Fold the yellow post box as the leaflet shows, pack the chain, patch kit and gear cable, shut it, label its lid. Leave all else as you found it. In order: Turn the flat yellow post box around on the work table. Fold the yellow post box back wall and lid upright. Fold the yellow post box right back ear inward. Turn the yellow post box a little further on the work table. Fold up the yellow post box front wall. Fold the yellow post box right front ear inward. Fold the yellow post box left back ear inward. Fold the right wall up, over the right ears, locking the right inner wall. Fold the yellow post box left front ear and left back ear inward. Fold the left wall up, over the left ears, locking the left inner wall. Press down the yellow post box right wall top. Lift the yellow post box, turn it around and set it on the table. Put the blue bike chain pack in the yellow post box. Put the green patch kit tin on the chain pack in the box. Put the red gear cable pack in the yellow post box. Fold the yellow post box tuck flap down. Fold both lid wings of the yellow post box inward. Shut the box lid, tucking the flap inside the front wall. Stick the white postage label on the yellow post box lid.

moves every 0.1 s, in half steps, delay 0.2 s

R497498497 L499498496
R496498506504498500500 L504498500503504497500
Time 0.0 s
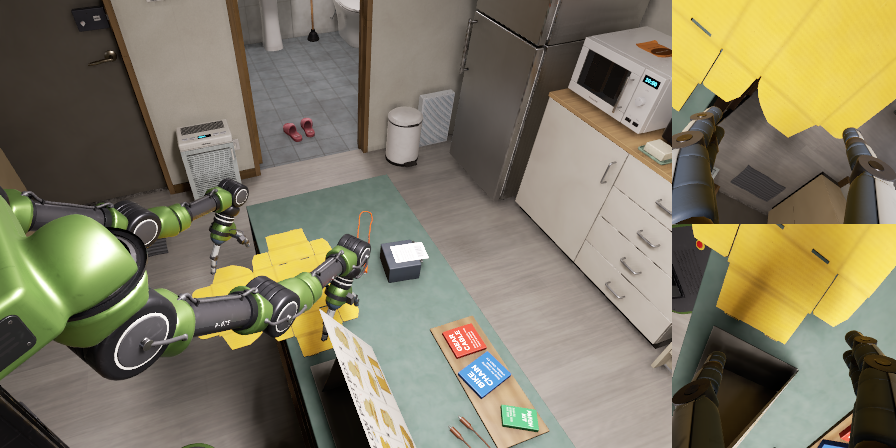C544 R502783443500600500556500583126t500425646i512574647m488574647e466697391 L411783506500600500444500417126t500575645i512426647m488426647e374697453

R492498520511494500500 L514500510508512493500
R487494539520488501500 L528504519515524488500
R480490556527484503500 L543506529520536484500
R468480569533478503500 L558504536525546480500
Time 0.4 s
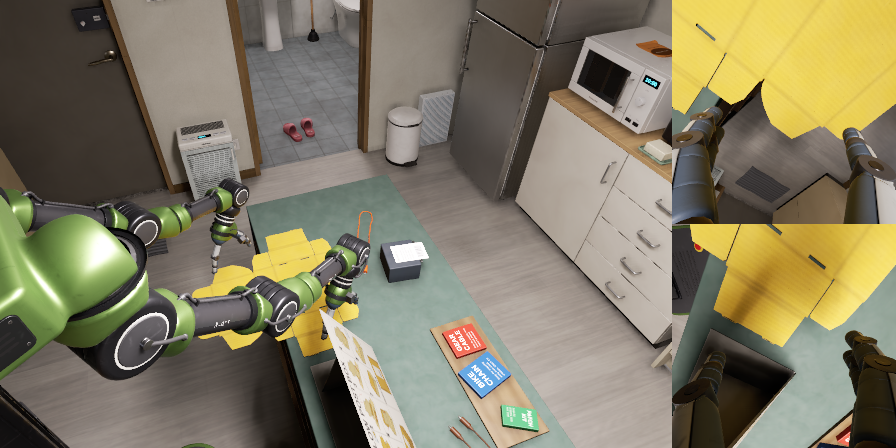C544 R501783447500600505554496584126t500425646i512574647m488574647e465697391 L413784507504600504439505421126t500575645i512426647m488426647e375697452

R454466577537472503500 L570500540528556477500
R440452575543470501500 L577496540530564478500
R435436567548470497500 L578492537531568480500
R431426549550472492500 L578490531530568483500
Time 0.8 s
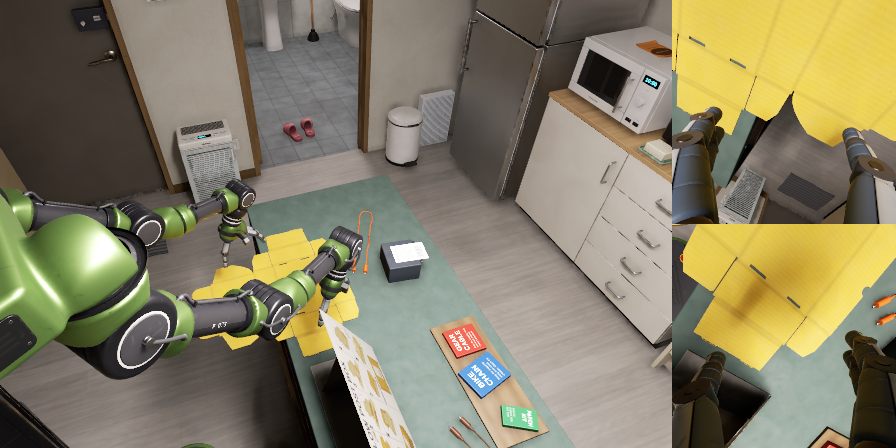C544 R494779460496597525541479589126t500425646i512574647m488574647e460701389 L425785515519597515420524445126t500575645i512426647m488426647e378696451

R432414529552474491500 L577486525531568484500
R429410505550476492500 L577482518529570487500
R431408481548476493500 L576478515531570491500
R436412470548478493500 L574476511531570493500
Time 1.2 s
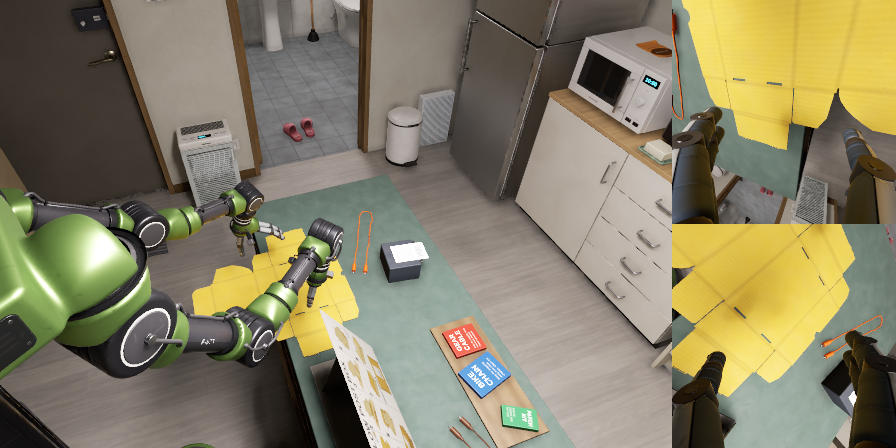C544 R483765468494585552526451583126t500425646i512574647m488574647e450712377 L439783520535591520409538487126t500575645i512426647m488426647e381696449

R446414469550480492500 L575474507531570493500
R456416474552484491500 L573472501532570495500
R465414475554486491500 L573468496533570496500
R469412473555486488500 L570464493535568496500
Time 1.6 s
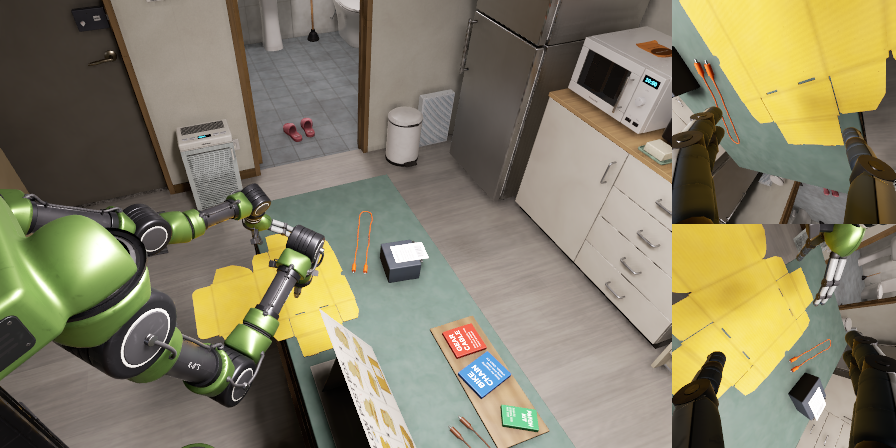C544 R472748463490564576512425565126t500425646i512574647m488574647e441720360 L454778522549585518416540538126t500575645i512426647m488426647e384696446

R468408465555484488500 L570458487537568495500
R467410457555482486500 L568448483536568493500
R465412447555482486500 L569438479537568491500
R466418438555480486500 L573418479536566487500
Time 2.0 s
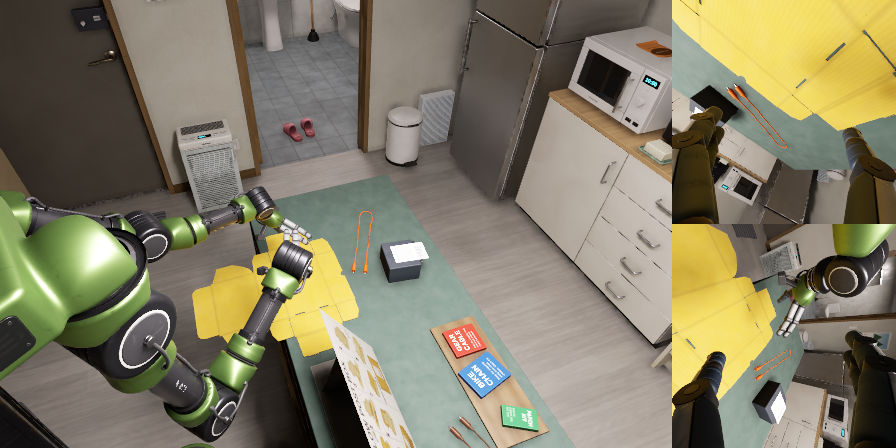C544 R467732458485538591501408538126t500425646i512574647m488574647e434724346 L467771520558581514441529575126t500575645i512426647m488426647e384699442

R466426430555480486500 L576400481532568484500
R470442426553480487500 L575390489529564487500
R474462424546480487500 L568396500527560492500
R483480432539484490500 L557414509525548497500
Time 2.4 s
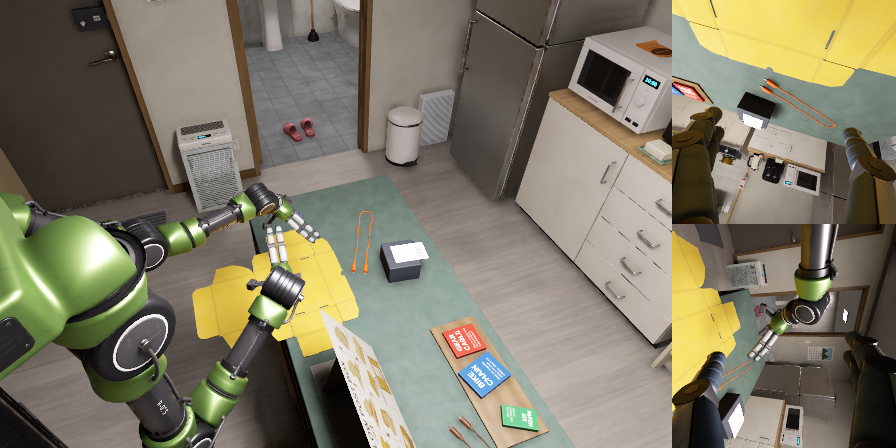C544 R461720448477513596491401511126t500425646i512574647m488574647e424724330 L479757517566575505473518595126t500575645i512426647m488426647e383701440

R490496444530488493500 L545436511519538499500
R494502462519492495500 L527460509513524501500
L512478504
hold
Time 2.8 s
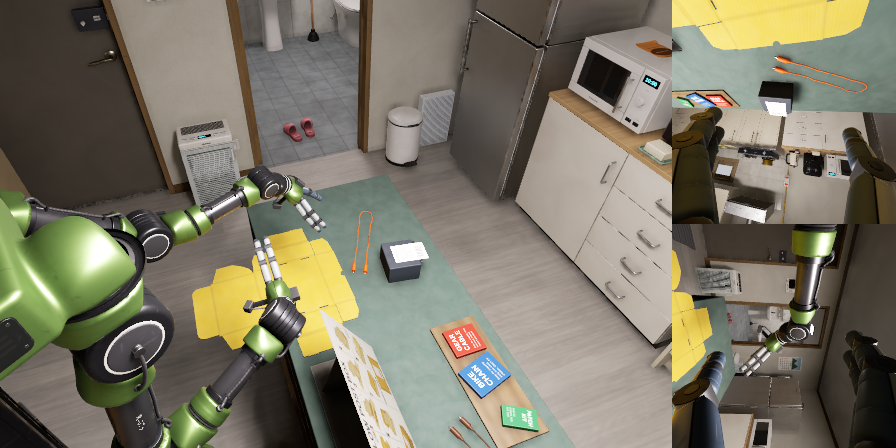C544 R459717438469496595486401491126t500425646i512574647m488574647e415722322 L488744519567574498497506600126t500575645i512426647m488426647e387696444

R497500497502500499500
hold
hold
hold
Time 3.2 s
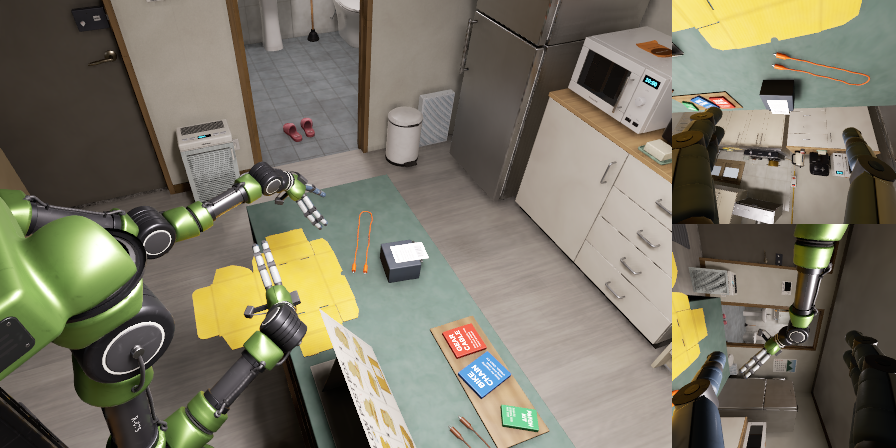C544 R459718437469494595485402489126t500425646i512574647m488574647e414722322 L488743519567574497499504600126t500575645i512426647m488426647e387695444

hold
R497498497 L497498497
R495498498
hold
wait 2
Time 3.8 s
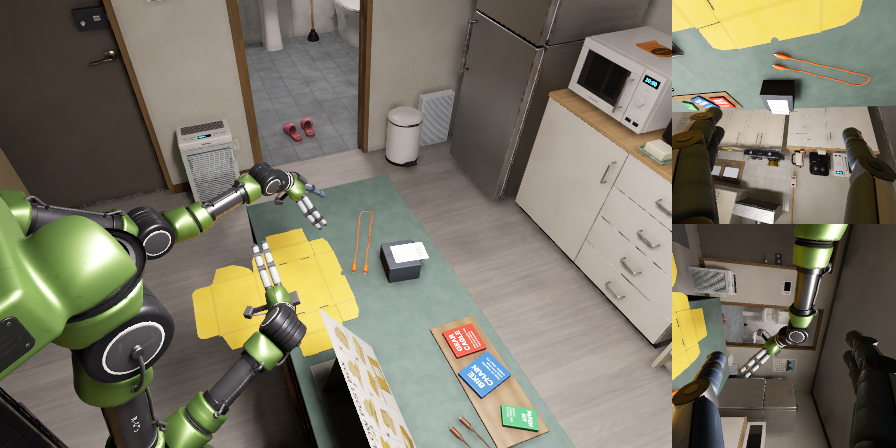C544 R459718437469494595485402489126t500425646i512574647m488574647e414722321 L488743519567574497499505600126t500575645i512426647m488426647e387696444

hold
B500501499
B500505496
B499510491
B498516486
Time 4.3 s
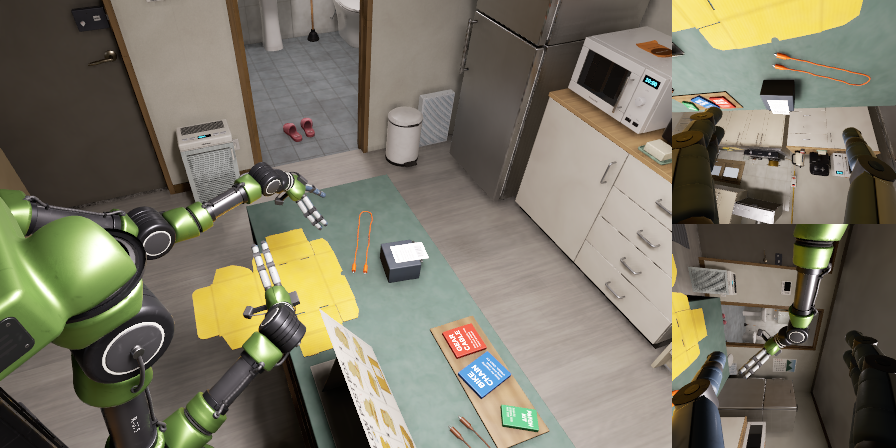C544 R459718436469494595485402489126t500425646i512574647m488574647e413722322 L489743518567575497500504600126t500575645i512426647m488426647e387696444

R492498501500500500500 B498521481
B498526477
B498531473
B498536469
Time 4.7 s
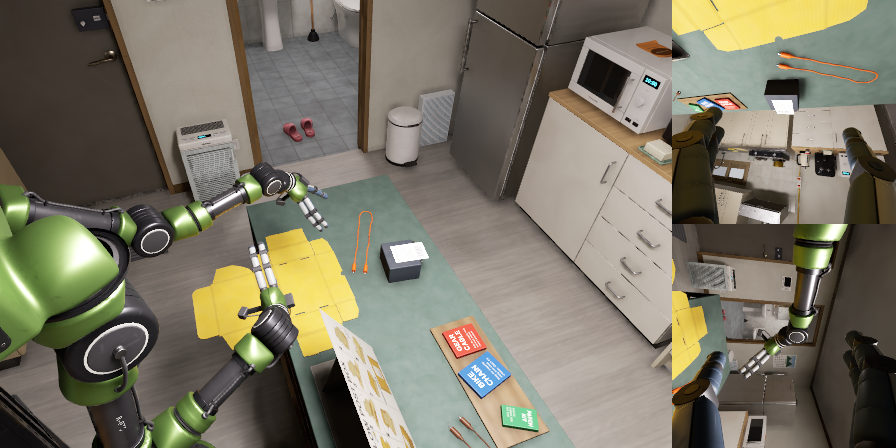C544 R456718436474494596485402490126t500425646i512574647m488574647e404722324 L490743516567574494505504600126t500575645i512426647m488426647e384696447

B498540465
B497544461
B497549457
R496498500 L494496500 B497553453
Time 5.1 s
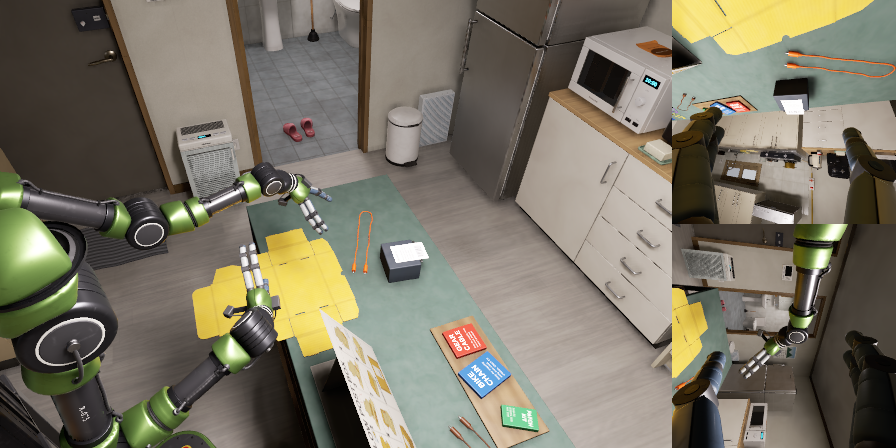C544 R450718436484494599484402491126t500425646i512574647m488574647e387722329 L492743512565574487515505599126t500575645i512426647m488426647e380695455

B497556450
B497559448
B497563445
L498500501 B497566443
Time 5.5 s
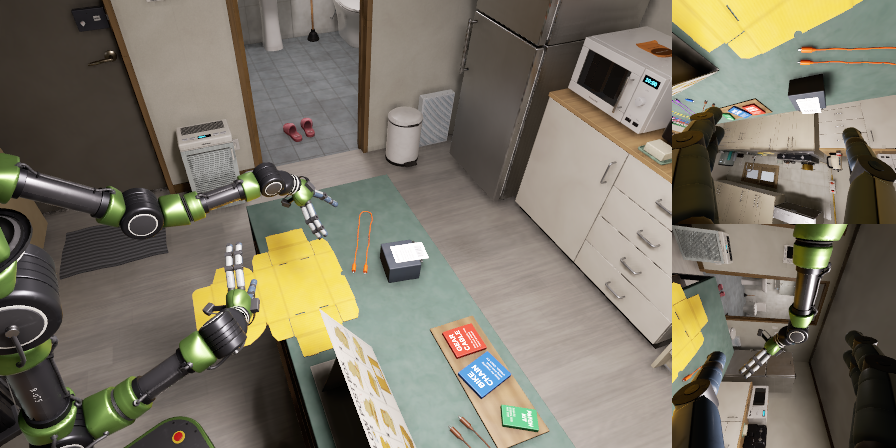C544 R441718436499494600483402494126t500425646i512574647m488574647e364722340 L494743506563574477529504596126t500575645i512426647m488426647e375696465

B497568440
B497570438
B497572437
B497573436
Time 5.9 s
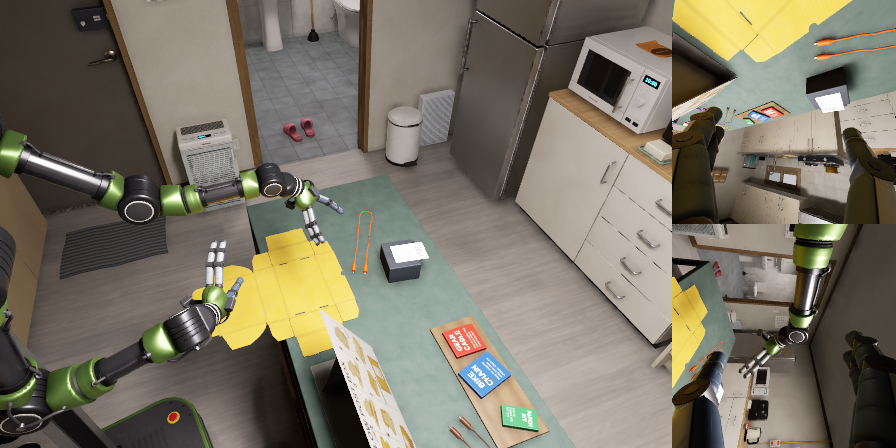C544 R431718439516494599482402497126t500425646i512574647m488574647e339722358 L495743498558574467545504589126t500575645i512426647m488426647e371695479

B498574435
B498574434
B497575434
B497575434
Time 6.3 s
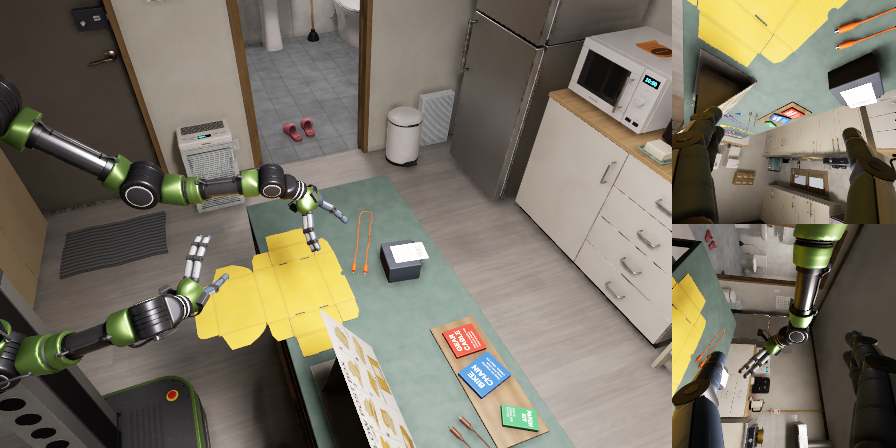C544 R420718444537494593482402501126t500425646i512574647m488574647e315722382 L495743488549574455564504577126t500575645i512426647m488426647e370695494

B497575434
B497573435
B497572436
B498571438
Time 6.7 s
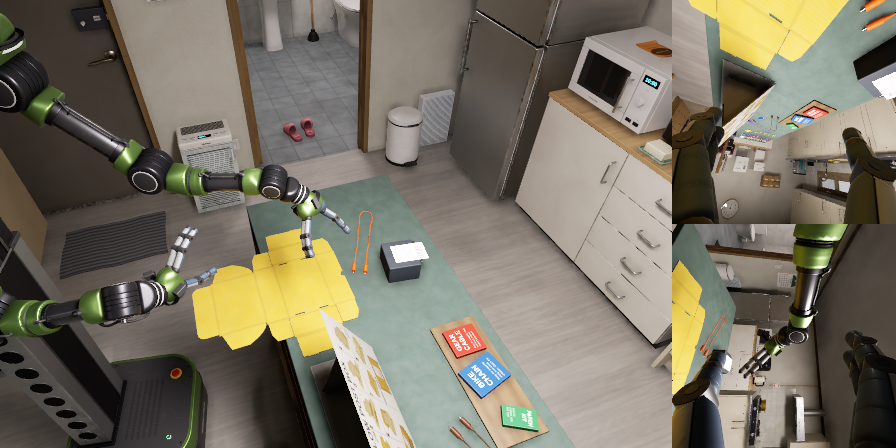C544 R411718451554494584482402504126t500425646i512574647m488574647e295722410 L493743480540574446577504563126t500575645i512426647m488426647e372695509

B498569439
B497566442
B497564444
B497561446
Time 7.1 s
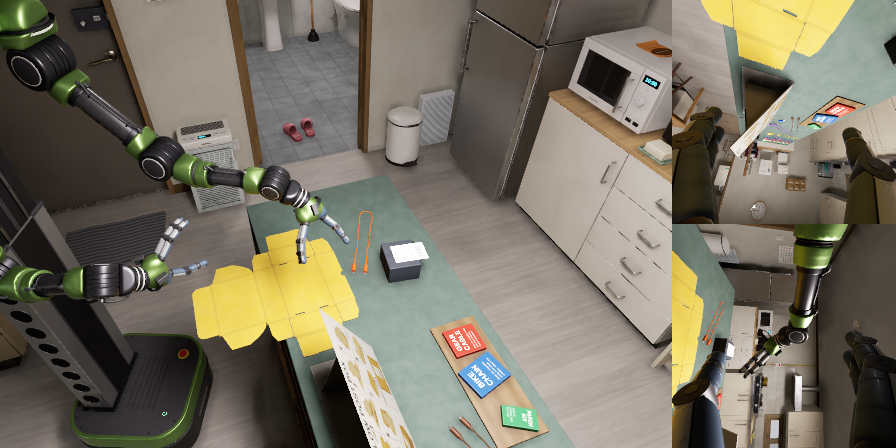C544 R405718458567494574483402507126t500425646i512574647m488574647e283722439 L491743473531574441586505550126t500575645i512426647m488426647e376695523

B497558449
B497554452
B497550456
B497546459
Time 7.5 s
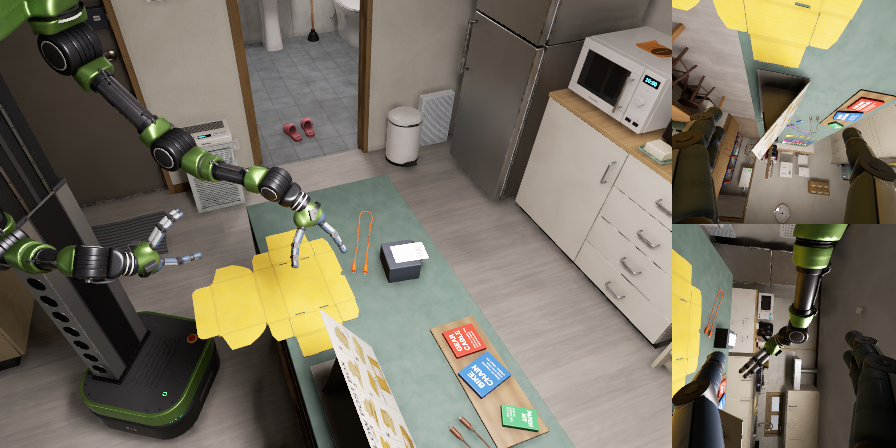C544 R399717466578494562485402510126t500425646i512574647m488574647e277722465 L487743467520574436594505535126t500575645i512426647m488426647e381696534

B497542463
B498538467
B498533471
B498528475
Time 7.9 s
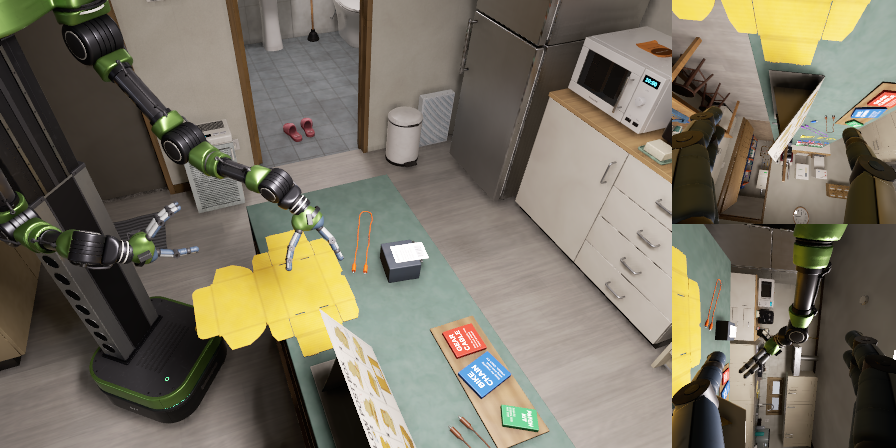C544 R397718471584494554486402511126t500425646i512574647m488574647e275722485 L484743463514574435596505526126t500575645i512426647m488426647e386696542

B498523479
B498518484
B499513489
B499507494
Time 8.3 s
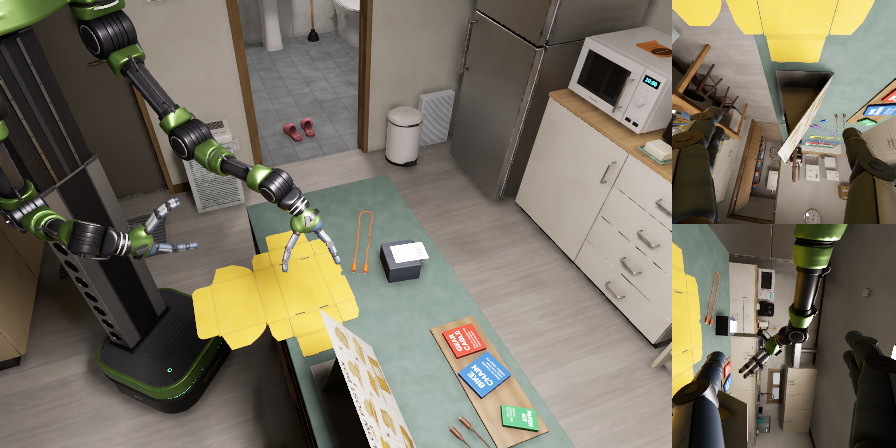C544 R396718475587494548487402512126t500425646i512574647m488574647e274722496 L482743461510574434598505519126t500575645i512426647m488426647e390696546

hold
hold
hold
hold
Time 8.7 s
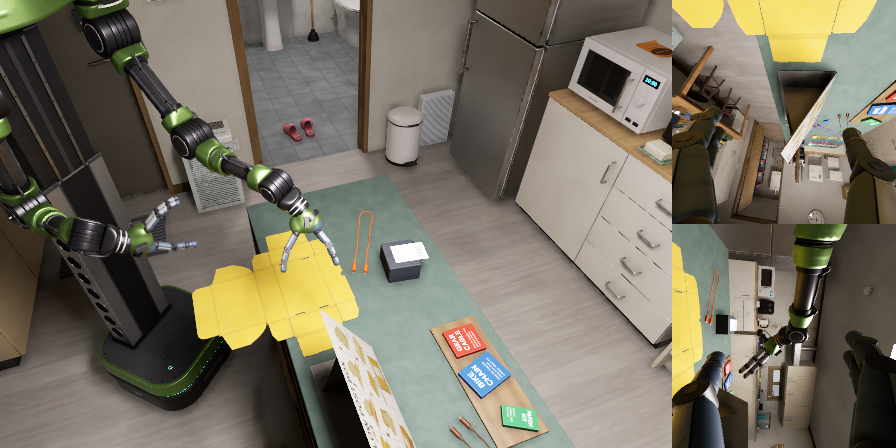C544 R396718475588494548487402512126t500425646i512574647m488574647e274722498 L482743461509574434598505519126t500575645i512426647m488426647e390696547

hold
hold
hold
R499506503e503508497 L499504503e504504499
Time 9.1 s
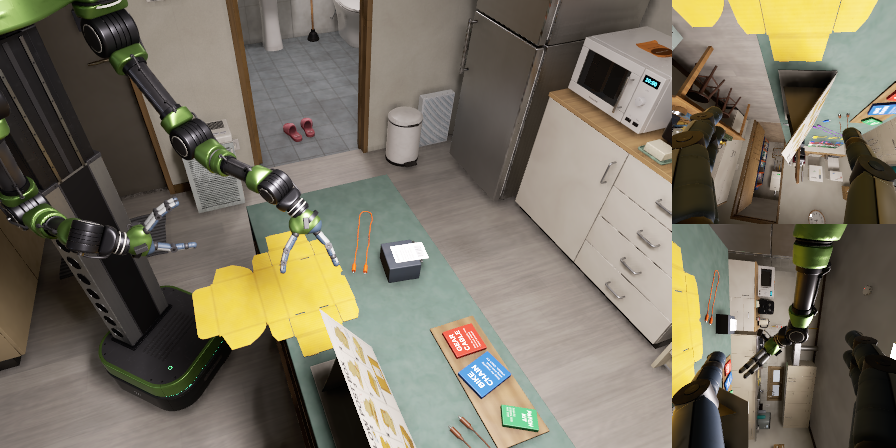C544 R395718474588494548487402512126t500425646i512574647m488574647e274722498 L481743460509574434598505519126t500575645i512426647m488426647e390696546

R498518501e503518497 L498516501e504514499
R498532501e504534499 L498530501e504530499
R498542501e504546499 L498542501e502542499
R498554501e502552499 L498554501e502550499
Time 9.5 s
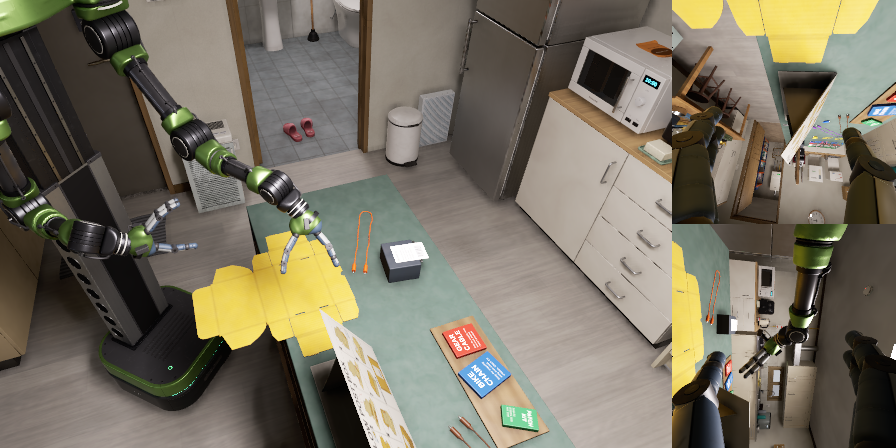C544 R395721474588494548487402512126t500425646i512574647m488574647e274724498 L481747460509574434598505519126t500575645i512426647m488426647e390698546

R499564503e500554500 L499564503e504550499
R499562503e500554500 L499560503e504550499
R497558503e500554500 L499558503e504550499
R496554501e502554499 L496552501e502550499
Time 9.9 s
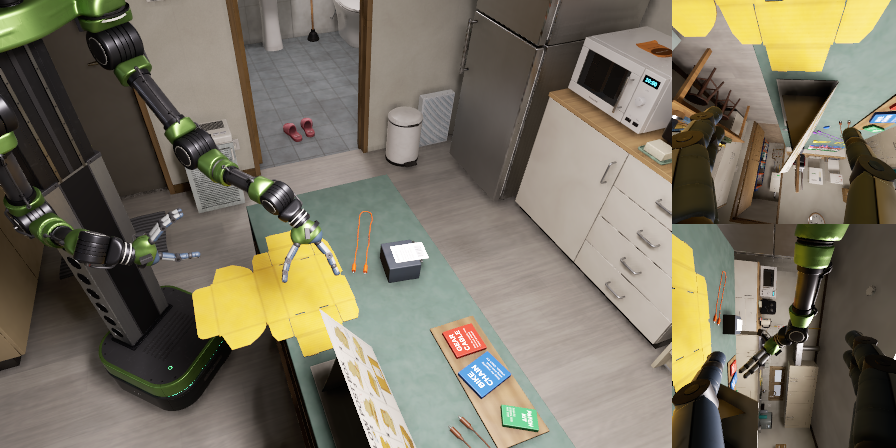C544 R396731474588494548487402512126t500425646i512574647m488574647e274733498 L482756460509574434598505519126t500575645i512426647m488426647e390707546

R498550501e504554499 L496550501e502550499
R498550501e503554497 L496548501e502550499
R499550503e503554497 L499550503e504550499
R499552503e501554497 L499552503e504550499
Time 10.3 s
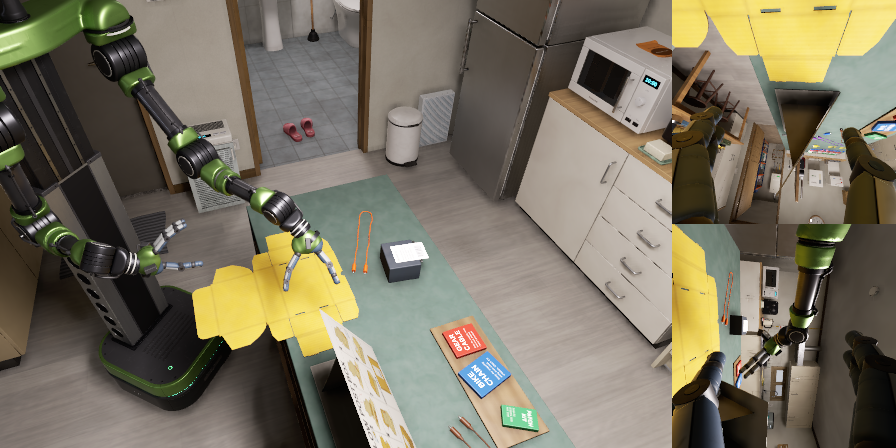C544 R395740474588494548487402512126t500425646i512574647m488574647e274743498 L481766460509574434598505519126t500575645i512426647m488426647e390716546

R499550503e503554497 L499550503e504550499
R498550501e504554499 L498550501e502550499
R498550501e504554499 L498548501e502550499
R498552501e502554499 L498552501e502550499
